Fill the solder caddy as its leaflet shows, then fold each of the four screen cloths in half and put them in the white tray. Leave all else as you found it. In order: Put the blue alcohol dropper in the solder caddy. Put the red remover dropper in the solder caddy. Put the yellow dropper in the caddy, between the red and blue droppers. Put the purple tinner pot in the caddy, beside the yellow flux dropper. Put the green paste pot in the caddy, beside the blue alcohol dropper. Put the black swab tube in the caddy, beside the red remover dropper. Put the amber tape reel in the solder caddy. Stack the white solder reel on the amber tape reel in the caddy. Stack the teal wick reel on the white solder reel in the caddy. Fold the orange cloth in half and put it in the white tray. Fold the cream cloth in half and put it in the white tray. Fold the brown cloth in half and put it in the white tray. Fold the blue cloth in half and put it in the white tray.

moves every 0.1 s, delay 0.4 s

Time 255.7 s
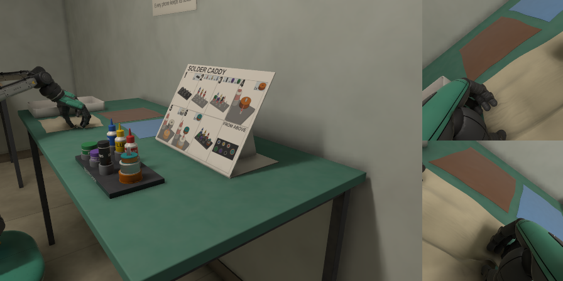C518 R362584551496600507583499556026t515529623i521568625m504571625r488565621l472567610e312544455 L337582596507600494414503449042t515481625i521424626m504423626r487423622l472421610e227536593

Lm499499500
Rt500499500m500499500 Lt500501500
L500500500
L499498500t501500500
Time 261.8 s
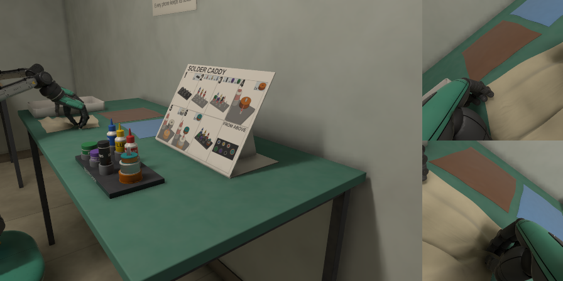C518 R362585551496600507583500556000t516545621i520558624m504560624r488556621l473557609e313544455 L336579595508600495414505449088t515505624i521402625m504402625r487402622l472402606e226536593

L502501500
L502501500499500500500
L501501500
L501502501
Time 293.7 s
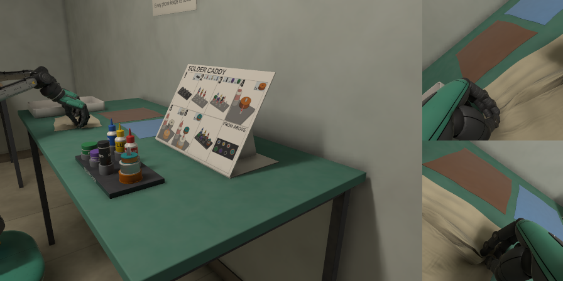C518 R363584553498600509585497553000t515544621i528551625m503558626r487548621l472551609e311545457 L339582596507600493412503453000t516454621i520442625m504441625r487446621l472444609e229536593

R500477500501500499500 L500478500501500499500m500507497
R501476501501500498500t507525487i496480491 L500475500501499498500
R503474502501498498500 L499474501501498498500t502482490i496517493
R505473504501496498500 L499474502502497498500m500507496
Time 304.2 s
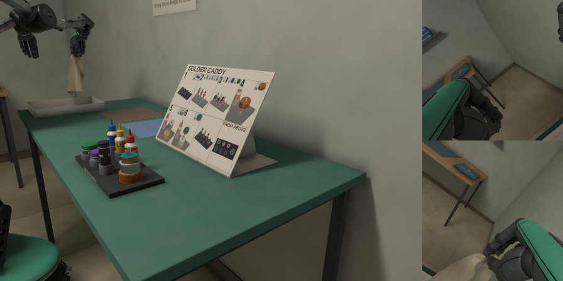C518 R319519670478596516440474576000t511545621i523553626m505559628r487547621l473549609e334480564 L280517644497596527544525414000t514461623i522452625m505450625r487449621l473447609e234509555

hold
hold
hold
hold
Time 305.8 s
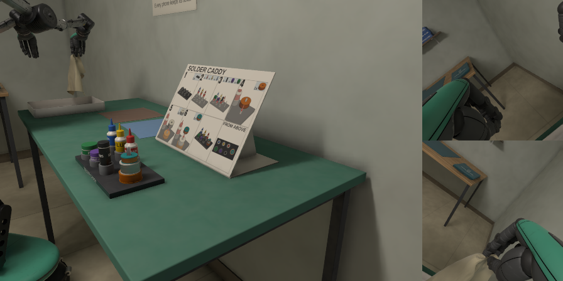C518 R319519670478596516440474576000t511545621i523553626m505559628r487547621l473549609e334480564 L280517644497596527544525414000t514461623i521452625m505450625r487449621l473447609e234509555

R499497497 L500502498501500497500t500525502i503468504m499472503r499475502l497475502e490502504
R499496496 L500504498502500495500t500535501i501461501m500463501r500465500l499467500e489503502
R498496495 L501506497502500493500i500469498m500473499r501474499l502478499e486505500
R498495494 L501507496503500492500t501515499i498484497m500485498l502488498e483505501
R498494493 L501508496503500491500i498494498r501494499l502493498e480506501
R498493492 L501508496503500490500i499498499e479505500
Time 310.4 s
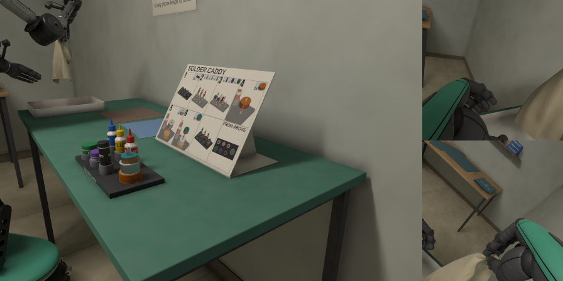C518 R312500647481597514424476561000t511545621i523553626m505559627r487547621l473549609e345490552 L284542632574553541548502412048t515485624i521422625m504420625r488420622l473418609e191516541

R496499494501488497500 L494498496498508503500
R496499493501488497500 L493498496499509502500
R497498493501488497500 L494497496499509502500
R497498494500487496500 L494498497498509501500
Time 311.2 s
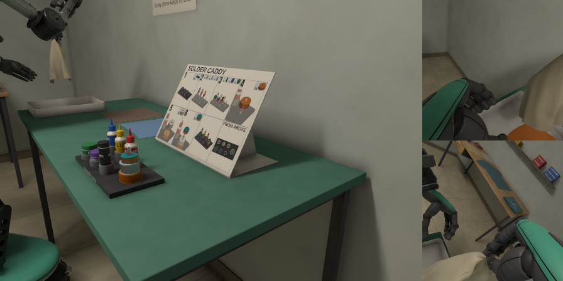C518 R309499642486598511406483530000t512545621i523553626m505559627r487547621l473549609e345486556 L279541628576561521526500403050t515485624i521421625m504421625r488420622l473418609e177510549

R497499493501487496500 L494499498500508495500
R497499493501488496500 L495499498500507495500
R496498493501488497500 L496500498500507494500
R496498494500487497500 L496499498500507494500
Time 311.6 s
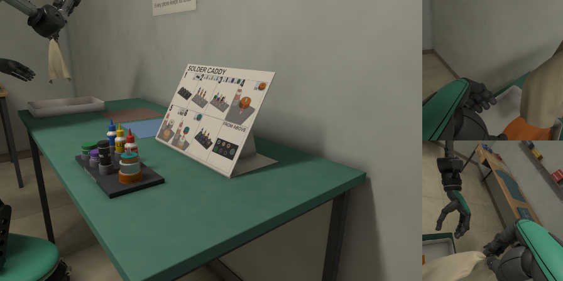C518 R308498639489599510401487511000t512545621i523553626m505558627r487547621l473549609e344483558 L277540627579560509513499401050t515485624i521421625m504421625r488420622l473418609e170504553

R497499494500487497500 L496500498499506493500
R497499493501488496500 L496500499499506493500
R497499493501488496500e501492503 L497500499500506493500
R496498493501487497500e504488504 L497499499500505493500
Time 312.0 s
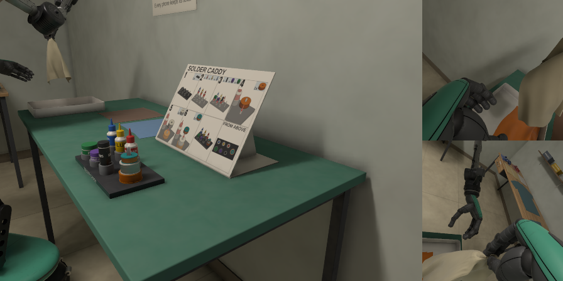C518 R306498636492599510401493490000t512545621i523553626m505558627r487547621l473549609e343479561 L275539625585552499501498400050t515485624i521421625m504421625r488420622l473418609e164499556

R497498493501487497500e505488503 L497500499500505492500
R497499493501488497500e505489503 L498500499500505492500
R497499494500489497500e505488503 L498500499500504492500
R497499494500489497500e504488503 L498500500500504493500
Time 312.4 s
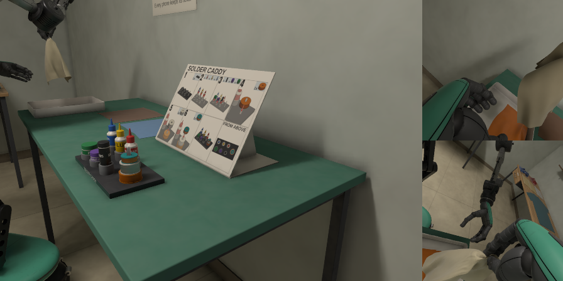C518 R305497634495599510403498474000t512545621i523553626m505558627r487547621l473549609e343477562 L274539625589544492493498400050t515485624i521421625m504421625r488420622l473418609e162496558

R498499495500491497500e502491502 L498501499500504494500
R498499496501493498500e502493502 L499500500500503496500
R499499497500495499500e502494501 L499500500500501497500
R499499498500497500500 L500500499500501498500
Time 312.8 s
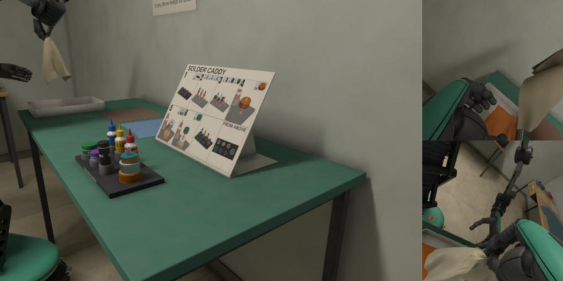C518 R304497630498599511411503455000t512545621i523553626m505558627r487547621l473549609e345471564 L273539624594532485485499401050t515485624i521421625m504421625r488420622l473418609e162494560

R500499499500498500500 L500500499
hold
hold
hold
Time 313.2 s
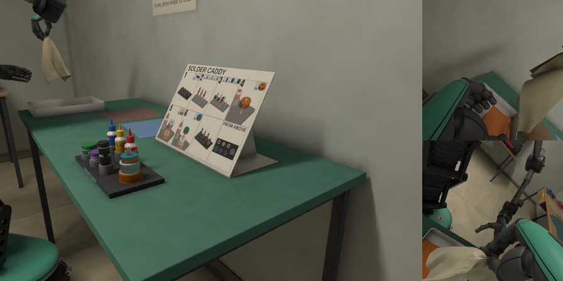C518 R303497629499599512414505449000t512545621i523553626m505558627r487547621l473549609e346469565 L273539624595528483482500402050t515485624i521421625m504421625r488420622l473418609e162494561

hold
hold
hold
hold
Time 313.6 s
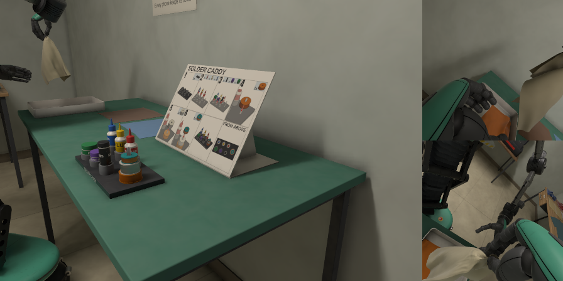C518 R303497629499599512415505448000t512545621i523553626m505558627r487547621l473549609e346469565 L273539624595528482482500402050t515485624i521421625m504421625r488420622l473418609e162493562

hold
hold
hold
hold
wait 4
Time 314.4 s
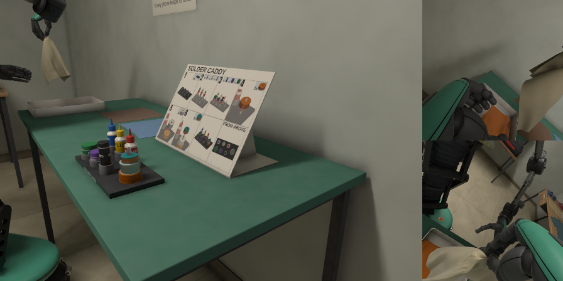C518 R303497629499599512415505448000t512545621i523553626m505558627r487547621l473549609e346469565 L273539624594528482482500402050t515485624i521421625m504421625r488420622l473418609e162493562

hold
hold
hold
hold
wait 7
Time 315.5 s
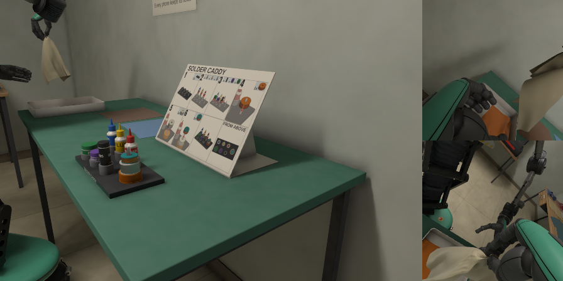C518 R303497629499599512415505448000t512545621i523553626m505558627r487547621l473549609e346469565 L273539624594528482482500402050t515485624i521421625m504421625r488420622l473418609e162493562

hold
hold
hold
hold
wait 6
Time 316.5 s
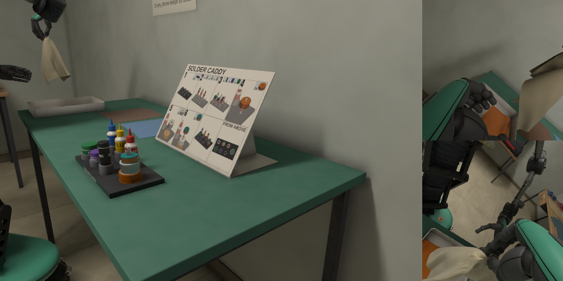C518 R303497629499599512415505448000t512545621i523553626m505558627r487547621l473549609e346469565 L273539624594528482482500402050t515485624i521421625m504421625r488420622l473418609e162493562

hold
hold
hold
hold
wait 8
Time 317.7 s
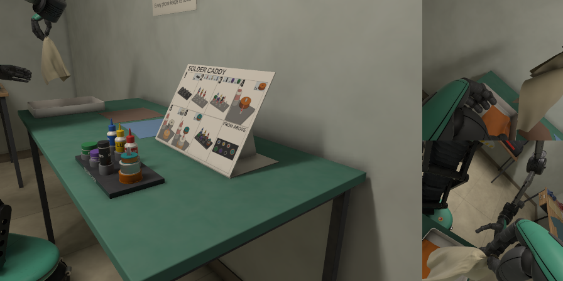C518 R303497629499599512415505448000t512545621i523553626m505558627r487547621l473549609e346469565 L273539624594528482482500402050t515485624i521421625m504421625r488420622l473418609e162493562

hold
hold
hold
hold
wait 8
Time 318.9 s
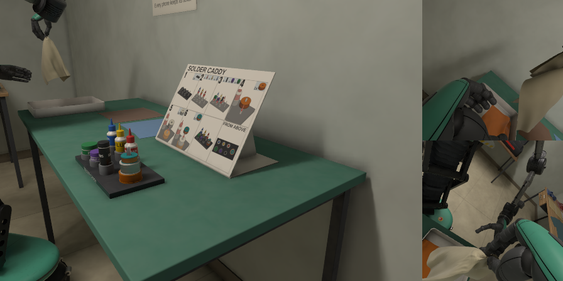C518 R303497629499599512415505448000t512545621i523553626m505558627r487547621l473549609e346469565 L273539624594528482482500402050t515485624i521421625m504421625r488420622l473418609e162493562

hold
hold
hold
hold
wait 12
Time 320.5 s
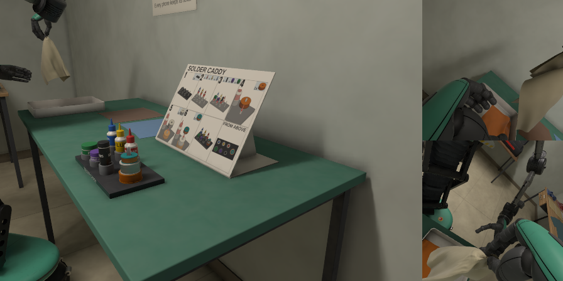C518 R303497629499599512415505448000t512545621i523553626m505558627r487547621l473549609e346469565 L273539624594528482482500402050t515485624i521421625m504421625r488420622l473418609e162493562

hold
hold
hold
hold
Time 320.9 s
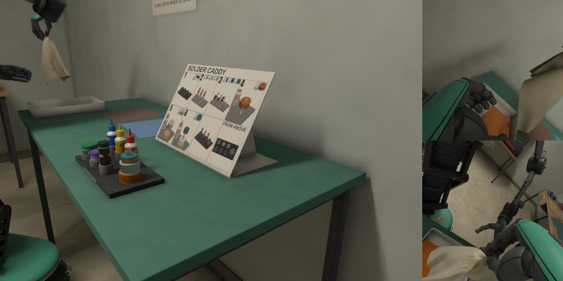C518 R303497629499599512415505448000t512545621i523553626m505558627r487547621l473549609e346469565 L273539624594528482482500402050t515485624i521421625m504421625r488420622l473418609e162493562

hold
hold
hold
hold
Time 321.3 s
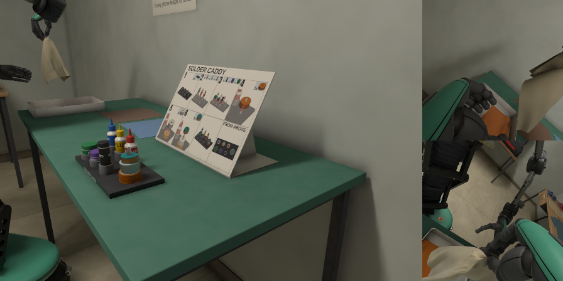C518 R303497629499599512415505448000t512545621i523553626m505558627r487547621l473549609e346469565 L273539624594528482482500402050t515485624i521421625m504421625r488420622l473418609e162493562

hold
hold
hold
hold
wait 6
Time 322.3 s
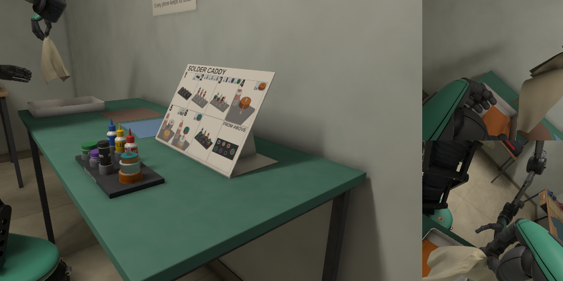C518 R303497629499599512415505448000t512545621i523553626m505558627r487547621l473549609e346469565 L273539624594528482482500402050t515485624i521421625m504421625r488420622l473418609e162493562

hold
hold
hold
hold
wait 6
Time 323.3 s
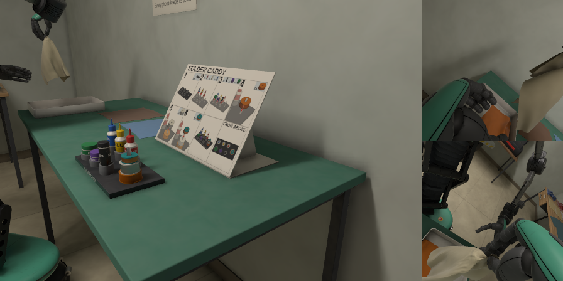C518 R303497629499599512415505448000t512545621i523553626m505558627r487547621l473549609e346469565 L273539624594528482482500402050t515485624i521421625m504421625r488420622l473418609e162493562

hold
hold
hold
hold
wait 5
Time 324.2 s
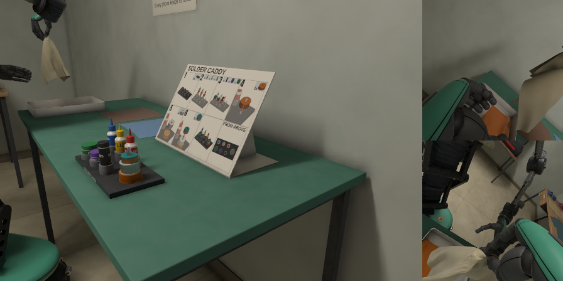C518 R303497629499599512415505448000t512545621i523553626m505558627r487547621l473549609e346469565 L273539624594528482482500402050t515485624i521421625m504421625r488420622l473418609e162493562

hold
hold
hold
hold
hold
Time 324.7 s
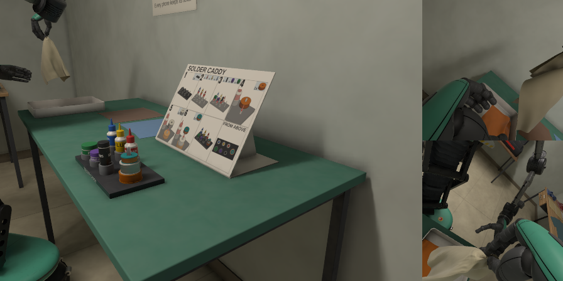C518 R303497629499599512415505448000t512545621i523553626m505558627r487547621l473549609e346469565 L273539624594528482482500402050t515485624i521421625m504421625r488420622l473418609e162493562

hold
hold
hold
hold
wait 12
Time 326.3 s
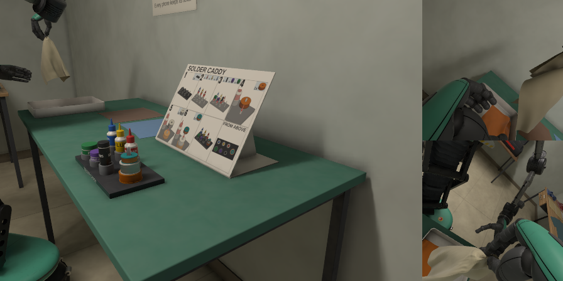C518 R303497629499599512415505448000t512545621i523553626m505558627r487547621l473549609e346469565 L273539624594528482482500402050t515485624i521421625m504421625r488420622l473418609e162493562

hold
hold
hold
hold
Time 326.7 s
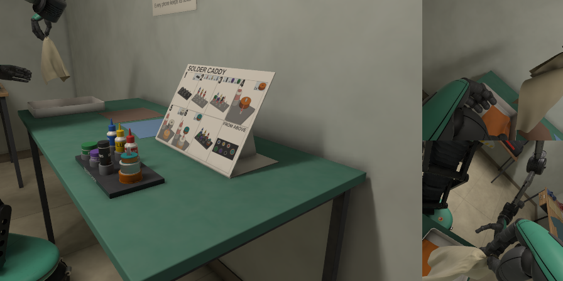C518 R303497629499599512415505448000t512545621i523553626m505558627r487547621l473549609e346469565 L273539624594528482482500402050t515485624i521421625m504421625r488420622l473418609e162493562

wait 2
L501501500500500499500
L501502501499500498500
L502503502499501497500
L504505503499502496500
L506507503499503494500
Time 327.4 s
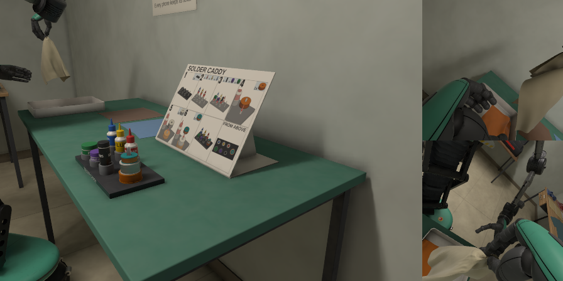C518 R303497629499599512415505448000t512545621i523553626m505558627r487547621l473549609e346469565 L273539624595527482482500402050t515485624i521421625m504421625r488420622l473418609e162494562

L508508503498503493500
L510508503498504492500
L511508502498504492500
L512508501498504492500
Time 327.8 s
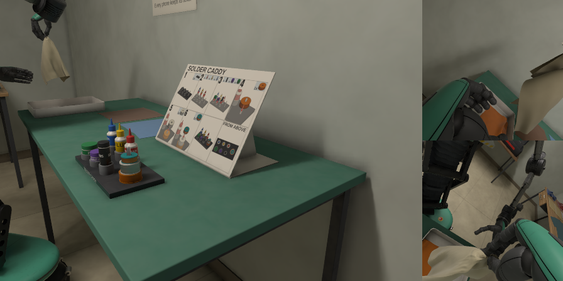C518 R303497629499599512415505448000t512545621i523553626m505558627r487547621l473549609e346469565 L274540625595522480480500402050t515485624i521421625m504421625r488420622l473418609e164494563

L513508500498504492500
L514507500498503491500
L515506499498503491500
L516504498497504492500
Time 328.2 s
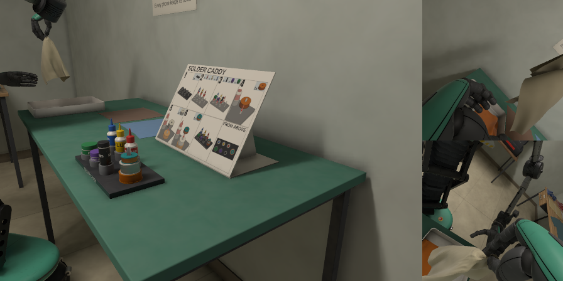C518 R303497629499599512415505448000t512545621i523553626m505558627r487547621l473549609e346469565 L279544626596508473473499404050t515485624i521421625m504421625r488420622l473418609e174499567

L517503497497504492500
L519503495497504492500
L521501494497504492500
L521499492497503493500
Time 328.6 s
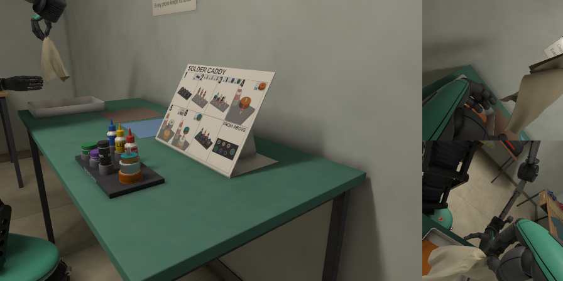C518 R303497629499599512415505448000t512545621i523553626m505558627r487547621l473549609e346469565 L286546625594495468468500405050t515485624i521421625m504421625r488420622l473418609e185503569

L521498491498502494500
L518498491498502495500
L514498492498502496500
L509499495
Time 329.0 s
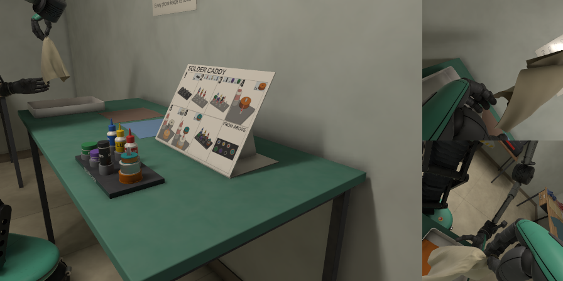C518 R303497629499599512415505448000t512545621i523553626m505558627r487547621l473549609e346469565 L294546622591482463462500407050t515485624i521421625m504421625r488420622l473418609e197505570

L505499497
hold
L500499499500500499500
hold
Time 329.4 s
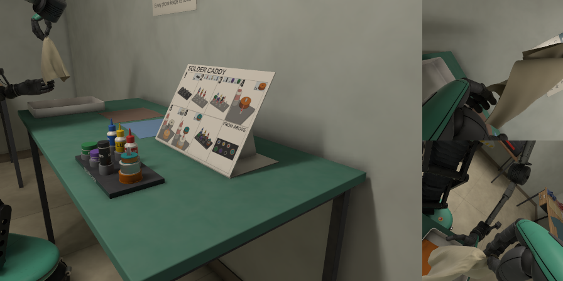C518 R303497629499599512415505448000t512545621i523553626m505558627r487547621l473549609e346469565 L300545619589476461460500408050t515485624i521421625m504421625r488420622l473418609e203507570

L500500500500500500500
L500500500t500497500i500503500m500503500r500503500l500502500
Lt500495500i500505500m500505500r500505500l500504500
Lt500495500i500505500r500505500l500504500
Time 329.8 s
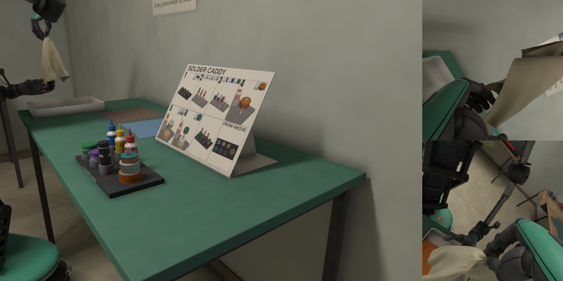C518 R303497629499599512415505448000t512545621i523553626m505558627r487547621l473549609e346469565 L301545619589475461460500408050t515485624i521421625m504421625r488420622l473418609e203507569

Lt500496500i500505500m500505500r500505500l500504500
Lt500496500i500505500m500505500r500505500l500504500
Lt500496500i500505500m500505500r500505500l500504500
Lt500496500i500505500m500505500r500505500l500504500
Lt500496500i500505500m500505500r500505500l500504500
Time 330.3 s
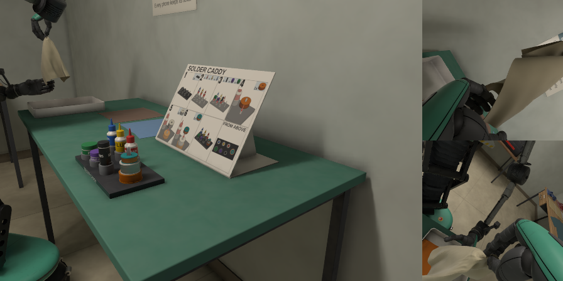C518 R303497629499599512415505448000t512545621i523553626m505558627r487547621l473549609e346469565 L301545619589476461460500408040t515480624i521426625m504426625r488425622l473422609e203507569

Lt500496500i500505500m500505500r500505500l500505500
Lt500495500i500505500m500505500r500505500l500505500
Lt500495500i500505500m500505500r500505500l500505500
Lt500495500i500505500m500505500r500505500l500505500
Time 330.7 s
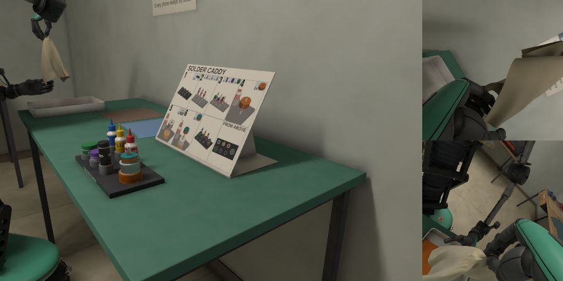C518 R303497629499599512415505448000t512545621i523553626m505558627r487547621l473549609e346469565 L301545619589476461460500408029t515476624i521432625m504432625r488432622l472427609e203507569

Lt500495500i500506500m500505500r500505500l500505500
Lt500495500i500506500m500505500r500505500l500506500
Lt500495500i500506500m500505500r500505500l500506500
Lt500495500i500506500m500505500r500505500l500506500
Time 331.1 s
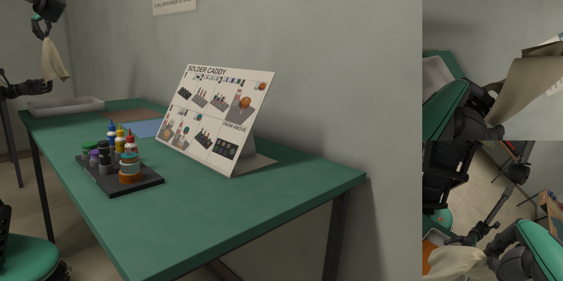C518 R303497629499599512415505448000t512545621i523553626m505558627r487547621l473549609e346469565 L301545619589476461460500408017t515470625i521439626m504439625r488438622l472434609e203507569

Lt500495500i500506500m500505500r500505500l500506500
Lt499495500i500506499m500505500r500505500l500506500
Lt499495500i500506499m500505500r500505500l500506500
Lt500494500m500506500r500505500l501506500
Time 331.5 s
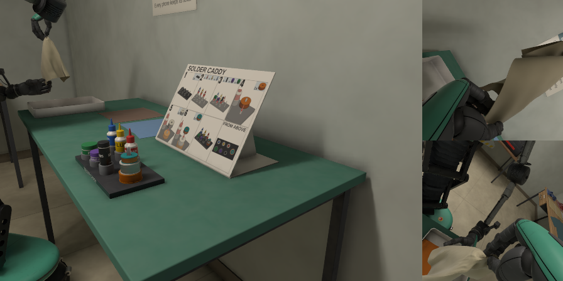C518 R303497629499599512415505448000t512545621i523553626m505558627r487547621l473549609e346469565 L301545619589476461460500408004t516464625i521446626m504445625r488444622l472441609e203507569

Lt500492499r500504500
Lt501489497i499506498m500503499
Lt503475490i498514494m501506496
Lt505463482i497520491m501510494
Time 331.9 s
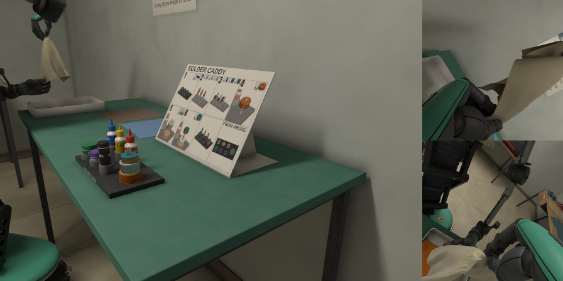C518 R303497629499599512415505448000t512545621i523553626m505558627r487547621l473549609e346469565 L301545619589476461460500408000t515463626i522449626m504451626r488450622l472448610e203507569

Lt505460479i496522489m502511494
Lm502509495
Lt505462480
hold
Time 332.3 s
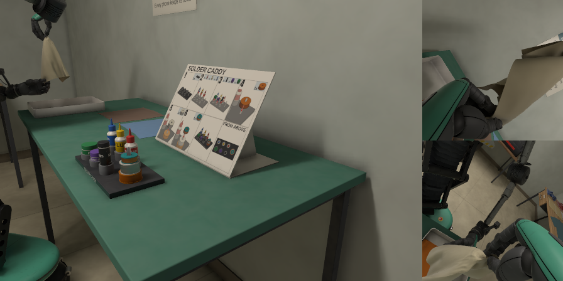C518 R303497629499599512415505448000t512545621i523553626m505558627r487547621l473549609e346469565 L301545619589476461460500408000t515460625i523450626m503453625r488453622l473451610e203507569

hold
hold
hold
hold
